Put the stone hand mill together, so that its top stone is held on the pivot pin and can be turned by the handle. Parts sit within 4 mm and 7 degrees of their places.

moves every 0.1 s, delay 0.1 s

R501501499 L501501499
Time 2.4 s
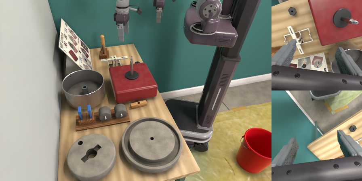C541 R540626575501600500479500402094e576508573 L481619499500600500478500402095e533517489

B502503503
B506509509
R500500497 B511519518
B517529527
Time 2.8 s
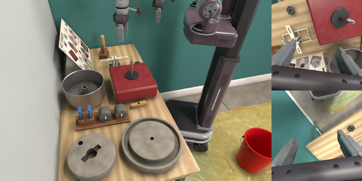C541 R537626572501600499481500402094e574508572 L480619496500600499480499402095e532517487

B522538535
B526545542
B529552549
B531556552
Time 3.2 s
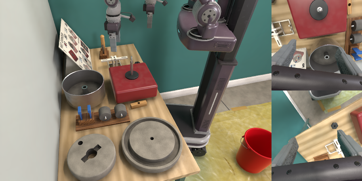C541 R516626545501600500493500400094e552508548 L469619462500600499493499400095e522517459

B533559555
B533560556
B533558555
B531555552
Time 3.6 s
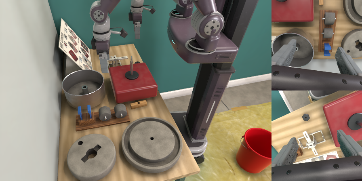C541 R496626507501600500510500400094e529508517 L463619417500600500509500400095e515518424

B529551548
B526545542
B522538536
B517529528
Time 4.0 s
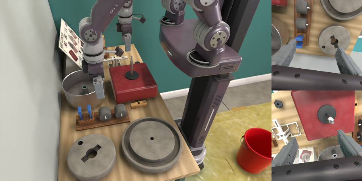C541 R484626475501600501522500403094e516508490 L463620382500600500522500402095e514518396

B511519518
B506509509
hold
hold
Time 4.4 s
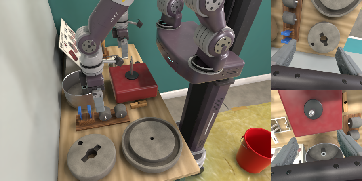C541 R482626466501600501526500403094e513508482 L464620372500600500525500403095e514517388

hold
hold
hold
hold
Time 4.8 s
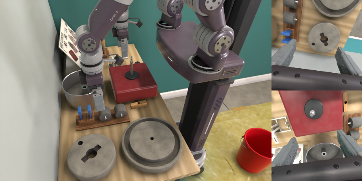C541 R482625467501600500526500403094e513508482 L464619373500600500525500403095e514517388

hold
R501501500 L499508497500497500460
L496517493500493500460
R500501500 L493528489500489500460
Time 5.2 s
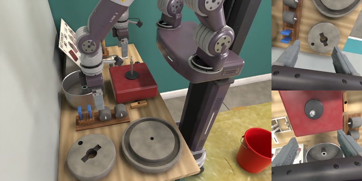C541 R482625467501600500526500403094e514508482 L463622372500600500530500404054e512520387

L490536486500486500460
L489541484500484500464
L489544482499483501500
L489545482499483501500
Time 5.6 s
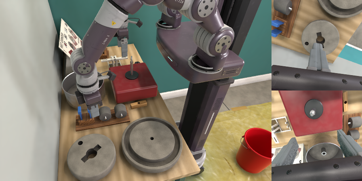C541 R481625467501600500526500403094e514508482 L459636366501600500547500412000e506528383

L489545482500483501500
L489546483500483501500
L489547484499484501500
L491546486499487501500
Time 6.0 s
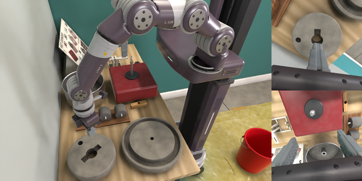C541 R482625467501600500526500403094e514508482 L453657358501600500569499428000e496550376

L494544490499491501500
L497535495499495501500
L499524498
L500513500
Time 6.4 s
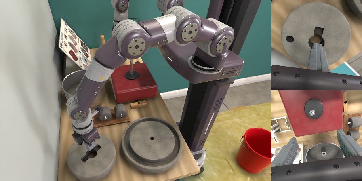C541 R481625467501600500526500403094e514508482 L451671355501600500576499435000e494562373

L501505500500500501500
hold
hold
hold
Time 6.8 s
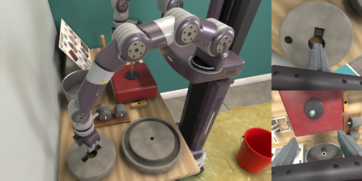C541 R481625467501600500526500403094e514508482 L451672355500600500576500435000e494564373

hold
L501502501
L501503501
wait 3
L500508499
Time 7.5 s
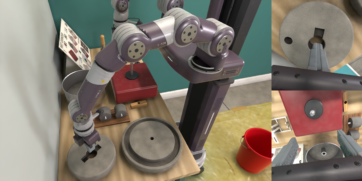C541 R481625467501600500526500403094e514508482 L451673355500600500576500435000e494564373

L499515498
L499519499
L500519500
L501517500
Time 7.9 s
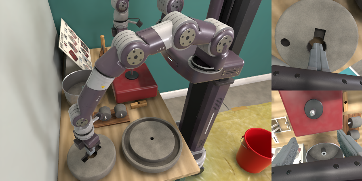C541 R481625467501600500526500403094e514508482 L451679355501600500576500435000e493569373

L501514500
L501512500500499501500
L500511500500499501540
L500508500
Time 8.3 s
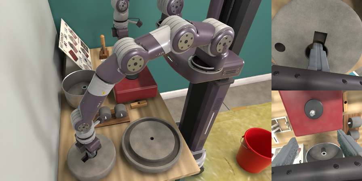C541 R481625467501600500526500403094e514508482 L451684354500600500576500435000e493574372

L501505501
hold
hold
hold
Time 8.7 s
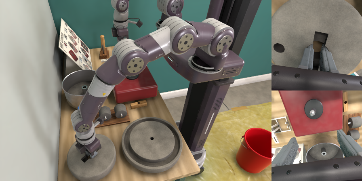C541 R481625467501600500526500403094e513508482 L451685354500600500576500435020e493576372

hold
hold
hold
hold
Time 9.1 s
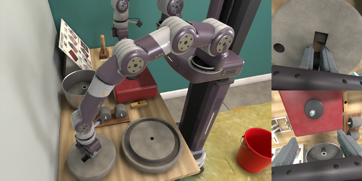C541 R482625467501600500526500403094e514508482 L451685354500600500576500435020e493576372

hold
hold
hold
hold
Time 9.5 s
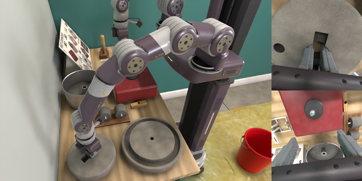C541 R482625467501600500526500403094e514508482 L451685354500600500576500435020e493576372

L501498501
L501490501
L501478501
L501463501
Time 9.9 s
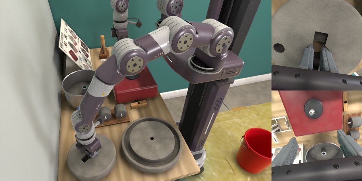C541 R481626466501600501526500403094e514508482 L452684355501600501576500435020e493574373

L501447500499501501500
L506442501499503501500
L522456506500507501500
L536471510500511501500
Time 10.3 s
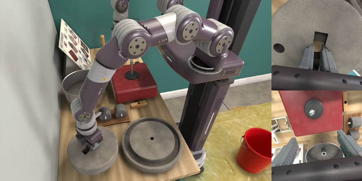C541 R481625467501600501526500403094e514508482 L455670355500600500574500433019e495561373

L547482513500512499500
L548485512500512499500
L547487512500512499500
L547488513500512499500
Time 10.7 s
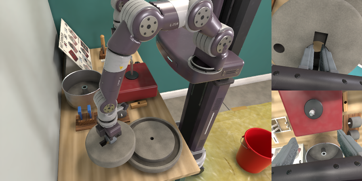C541 R481625466501600501526500403094e514508482 L474667360499600500560501420019e501548373

L547488513500512499500
L548488513500512499500
L548488513500512498500
L548489514500512498500
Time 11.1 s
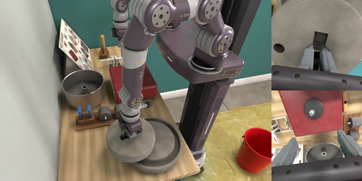C541 R481625466501600501526500403094e514508482 L497666366499600499541500409019e509540373

L546491514501511499500
L542494513501510499500
L530499509500507498500
L517503505500503498500e502502497
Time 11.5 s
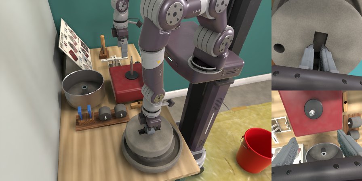C541 R482625466501600501526500403094e513508482 L513667370498600500526500404019e514540371

L506500502e500498498
Le502493501
hold
L501490502500500500500
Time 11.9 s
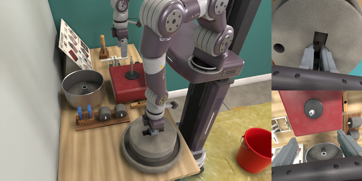C541 R481625466501600501526500403094e513508482 L515670371500600500525500403019e514543370

L501491502
hold
hold
hold
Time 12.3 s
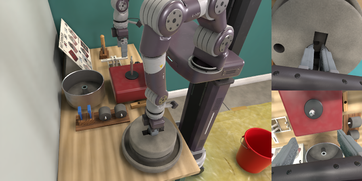C541 R481625466501600501526500403094e513508482 L515669371500600500525500403019e514543370

hold
hold
hold
hold
hold
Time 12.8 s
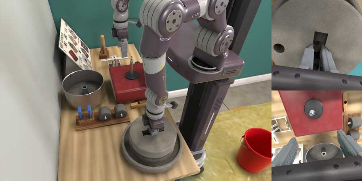C541 R481625466501600501526500403094e513508482 L515670371500600500525500403019e514543370

hold
hold
hold
hold
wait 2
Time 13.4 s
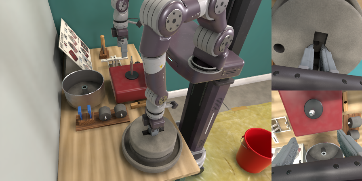C541 R481625466501600501526500403094e513508482 L515670371500600500525500403019e514543370

hold
hold
hold
hold
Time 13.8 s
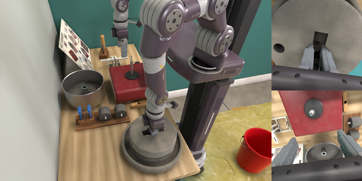C541 R481625466501600501526500403094e513508482 L515670371500600500525500403019e514543370

hold
hold
hold
hold
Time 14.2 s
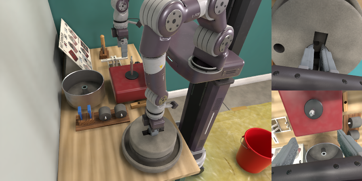C541 R481625466501600501526500403094e513508482 L515670371500600500525500403019e514543370

hold
hold
hold
hold
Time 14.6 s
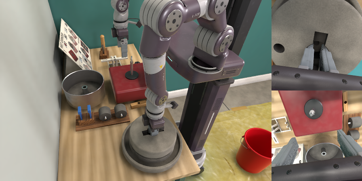C541 R481625466501600501526500403094e513508482 L515670371500600500525500403019e514543370

hold
hold
hold
hold
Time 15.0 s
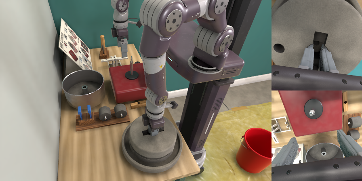C541 R481625466501600501526500403094e513508482 L515670371500600500525500403019e514543370

hold
hold
hold
hold
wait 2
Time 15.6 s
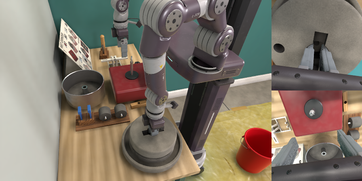C541 R481625466501600501526500403094e513508482 L515670371500600500525500403019e514543370

hold
hold
hold
hold
hold
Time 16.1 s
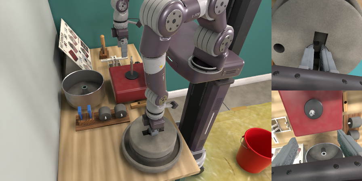C541 R481625466501600501526500403094e513508482 L515670371500600500525500403019e514543370

hold
hold
hold
hold
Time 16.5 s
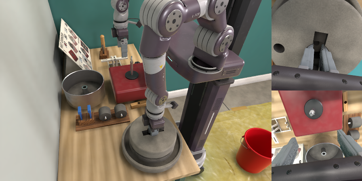C541 R481625466501600501526500403094e513508482 L515670371500600500525500403019e514543370

hold
hold
hold
hold
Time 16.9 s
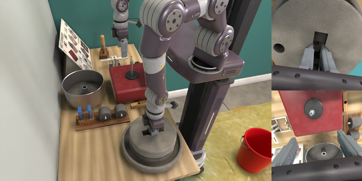C541 R481625466501600501526500403094e513508482 L515670371500600500525500403019e514543370

hold
hold
hold
hold
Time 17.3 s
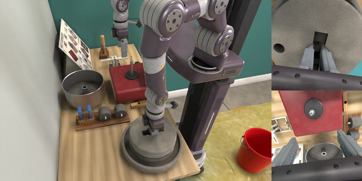C541 R481625466501600501526500403094e513508482 L515670371500600500525500403019e514543370

hold
hold
L500495501
L499500501
L500501502
